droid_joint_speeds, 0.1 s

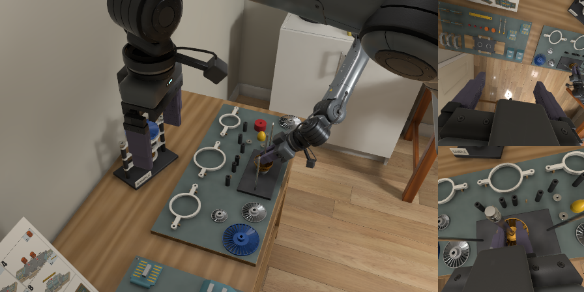R joints 48 43 -109 101 14 -58 92, 460 -181 105, 67 -1 -74, -1 -100 0, 20. L joints 143 30 -145 75 -84 47 115, 540 374 625, 0 0 -100, 0 -100 0, 94. Torso joints 775. Base. Camera 311 790 1042, 22 -70 -68, -95 -33 3

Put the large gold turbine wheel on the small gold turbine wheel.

[-0.01, 0.00, -0.01, -0.01, 0.02, 0.00, -0.01, 0.66, 0.00, 0.00, 0.00, 0.00, 0.00, 0.00, 0.00, 0.00, 0.000, 0.000, 0.000, 0.00]
